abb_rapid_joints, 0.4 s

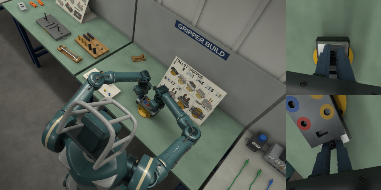R joints 89 24 -93 79 90 -87 -4, 528 -104 105, 0 0 -100, 85 -52 0, 13. L joints 98 3 -113 53 -69 77 105, 575 30 104, 0 0 -100, 85 -52 0, 13. Torso joints 461. Base. Camera -185 -212 1253, 55 17 -82, 44 -89 11
T_ROB_R: MoveAbsJ [89.0,24.4,-92.8,79.5,89.9,-86.5,-3.5], vmax, fine, tool0;
T_ROB_R: g_MoveTo 12.7;
T_ROB_L: MoveAbsJ [98.2,3.2,-113.3,53.3,-69.3,77.4,104.6], vmax, fine, tool0;
T_ROB_L: g_MoveTo 12.5;
Set_torso [461.2];
Set_base [0.0,0.0,0.0];

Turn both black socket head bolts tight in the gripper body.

T_ROB_R: MoveAbsJ [88.5,23.7,-92.0,77.4,89.5,-87.2,-53.9], vmax, fine, tool0;
T_ROB_L: MoveAbsJ [101.0,3.2,-118.6,56.0,-64.2,74.0,153.9], vmax, fine, tool0;
Set_base [0.1,0.1,0.0];
